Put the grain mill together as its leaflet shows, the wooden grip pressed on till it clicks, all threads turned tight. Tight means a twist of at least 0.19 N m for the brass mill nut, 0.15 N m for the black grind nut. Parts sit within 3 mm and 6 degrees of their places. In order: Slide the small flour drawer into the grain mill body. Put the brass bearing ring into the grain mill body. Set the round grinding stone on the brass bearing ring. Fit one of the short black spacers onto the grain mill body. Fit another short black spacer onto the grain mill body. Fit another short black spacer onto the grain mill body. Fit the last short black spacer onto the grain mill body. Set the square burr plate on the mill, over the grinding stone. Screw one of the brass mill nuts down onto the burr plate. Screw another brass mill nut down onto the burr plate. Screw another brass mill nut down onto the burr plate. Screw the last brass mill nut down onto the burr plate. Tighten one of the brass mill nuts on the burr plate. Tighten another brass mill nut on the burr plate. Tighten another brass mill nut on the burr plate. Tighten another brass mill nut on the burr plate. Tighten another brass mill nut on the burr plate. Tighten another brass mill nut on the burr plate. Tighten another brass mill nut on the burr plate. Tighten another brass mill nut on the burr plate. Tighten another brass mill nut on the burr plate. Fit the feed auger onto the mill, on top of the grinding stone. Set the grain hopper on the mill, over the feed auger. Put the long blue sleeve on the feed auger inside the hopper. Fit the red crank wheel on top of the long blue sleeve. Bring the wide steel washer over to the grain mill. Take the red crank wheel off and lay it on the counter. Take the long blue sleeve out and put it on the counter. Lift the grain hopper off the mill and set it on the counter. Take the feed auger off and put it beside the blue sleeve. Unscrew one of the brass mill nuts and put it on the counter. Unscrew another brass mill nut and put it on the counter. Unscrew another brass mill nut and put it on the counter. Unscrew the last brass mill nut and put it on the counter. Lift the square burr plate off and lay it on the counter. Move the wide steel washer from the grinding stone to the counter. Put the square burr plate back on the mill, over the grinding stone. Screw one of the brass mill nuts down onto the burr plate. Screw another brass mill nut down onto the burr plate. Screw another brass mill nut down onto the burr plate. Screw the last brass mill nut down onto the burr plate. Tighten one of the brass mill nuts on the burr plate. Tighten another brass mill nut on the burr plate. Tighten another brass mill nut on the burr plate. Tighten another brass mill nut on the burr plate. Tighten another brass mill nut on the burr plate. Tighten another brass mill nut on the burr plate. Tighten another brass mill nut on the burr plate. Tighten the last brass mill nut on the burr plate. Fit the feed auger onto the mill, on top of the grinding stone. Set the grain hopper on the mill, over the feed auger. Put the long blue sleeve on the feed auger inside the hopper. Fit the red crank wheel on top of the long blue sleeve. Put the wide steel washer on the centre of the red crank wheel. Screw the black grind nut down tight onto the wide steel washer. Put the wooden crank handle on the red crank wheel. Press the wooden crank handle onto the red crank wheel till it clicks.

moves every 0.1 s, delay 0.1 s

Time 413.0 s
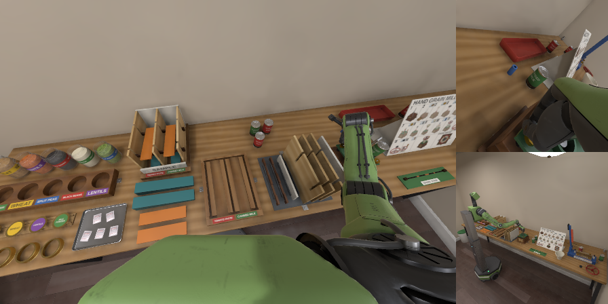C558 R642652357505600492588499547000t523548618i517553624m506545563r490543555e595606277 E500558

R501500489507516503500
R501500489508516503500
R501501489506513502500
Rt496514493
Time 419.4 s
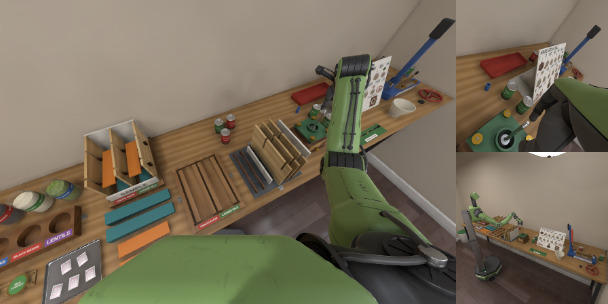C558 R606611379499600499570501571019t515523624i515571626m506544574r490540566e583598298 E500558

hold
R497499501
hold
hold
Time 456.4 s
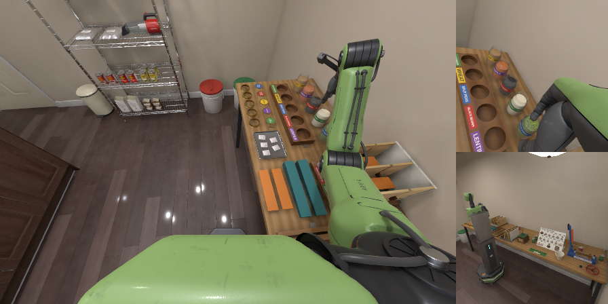C558 R600599375498600503571499570021t516522624i514574627m507543574r490540566e582597298 E500558

B446500500
B443500500
B440500500
B437500501
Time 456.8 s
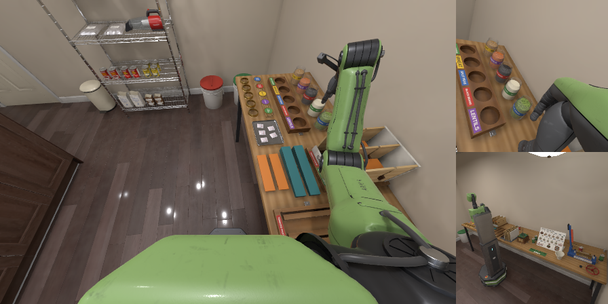C558 R600599375498600503571499570021t516522624i514574627m507543574r490540566e582597302 E500558

B434500501
B431500501
B429500500
B427500500
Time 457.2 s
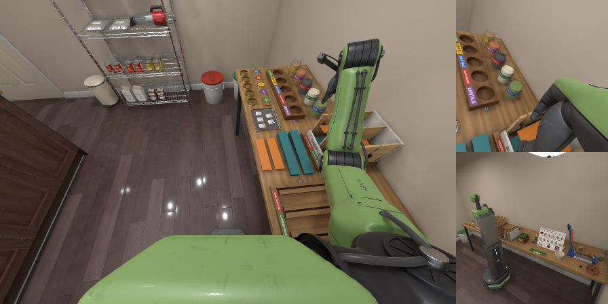C558 R600599375498600503571499570021t516522624i514574627m507543574r490540566e582597299 E500558

B426500500
B424500500
B424500500
B423500500
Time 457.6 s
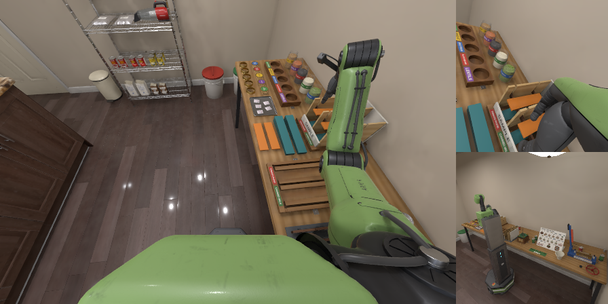C558 R600599375498600503571499570021t516522624i514574627m507543574r490540566e582598303 E500558

B422500501
B422500501
B422500501
B423500500
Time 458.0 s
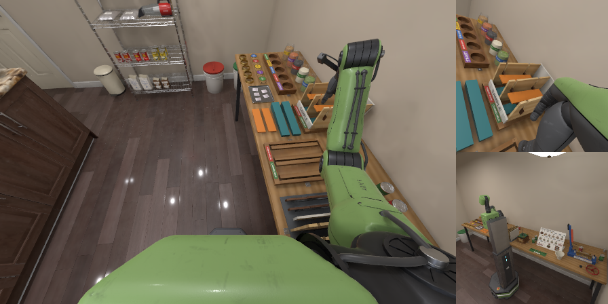C558 R600599375498600503571499570021t516522624i514574627m507543574r490540566e582598303 E500558

B423500500
B424500500
B426500500
B428500500
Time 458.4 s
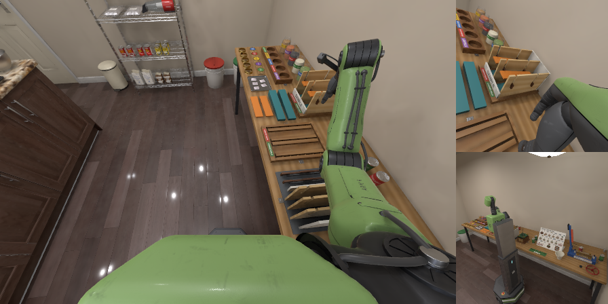C558 R600599375498600503571499570021t516522624i514574627m507543574r490540566e582598303 E500558

B430500500
B432500501
B435500501
B438500500
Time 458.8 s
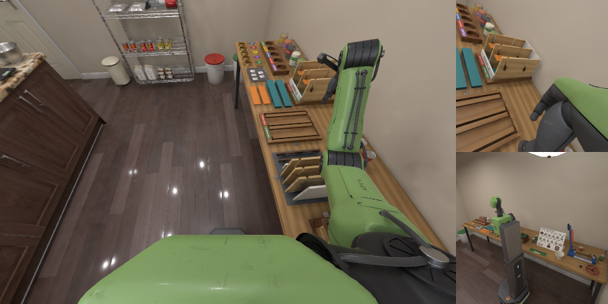C558 R600599375498600503571499570021t516522624i514574627m507543574r490540566e582598302 E500558

B441500500
B444500500
B447500500
B451500500
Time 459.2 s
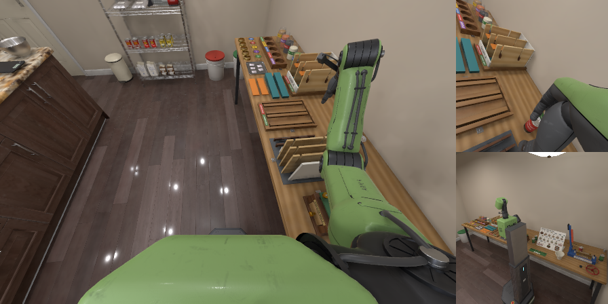C558 R600599375498600503571499570021t516522624i514574627m507543574r490540566e582598299 E500558

B454500500
B459500500
B463500500
B468500501
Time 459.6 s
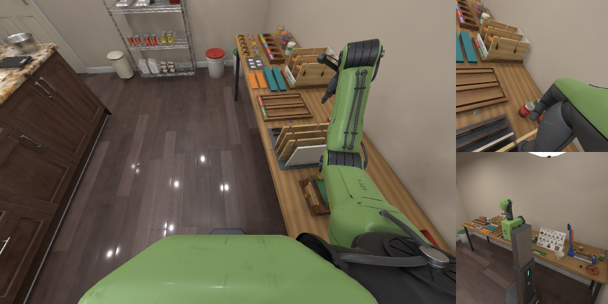C558 R600599375498600503571499570021t516522624i514574627m507543574r490540566e582598299 E500558

B472500501
B477500500
B481500500
B486500500
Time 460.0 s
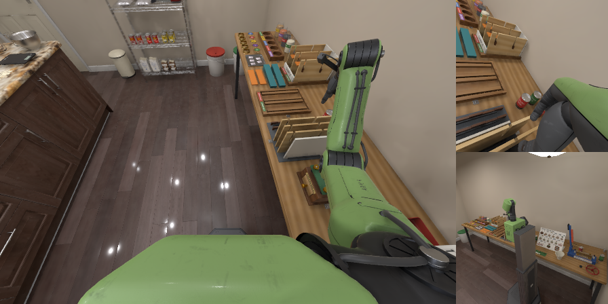C558 R600599375498600503571499570021t516522624i514574627m507543574r490540566e582598300 E500558

B491500500
hold
B499500492
B500500478
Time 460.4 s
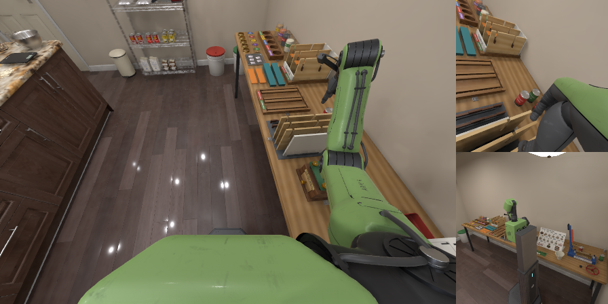C558 R600599375498600503571499570021t516522624i514574627m507543574r490540566e582598299 E500558

R501500500 B500500459
R502500497 B500500444
R502500497 B500500435
R501500499 B500500434
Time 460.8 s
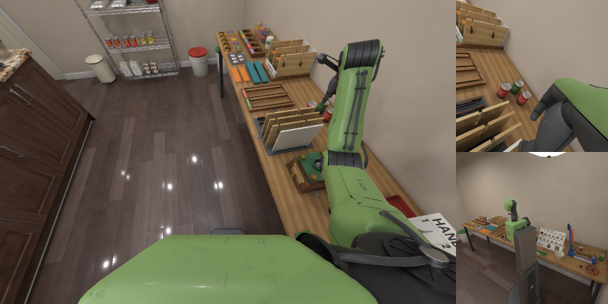C558 R600599374498600503571499570021t516522624i514574627m507543574r490540566e582598298 E500558

B500500439
B500500449
B500500464
R499499500 B500500483
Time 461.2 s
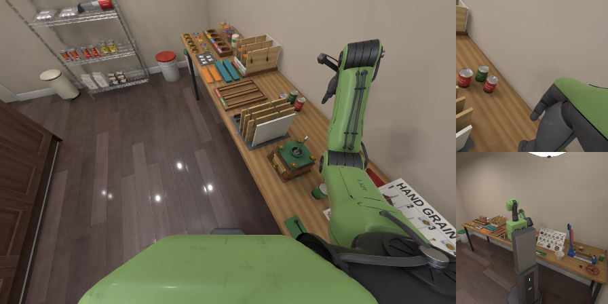C558 R600599375498600503571499570021t516522624i514574627m507543574r490540566e582598299 E500558

hold
R498500501
hold
hold
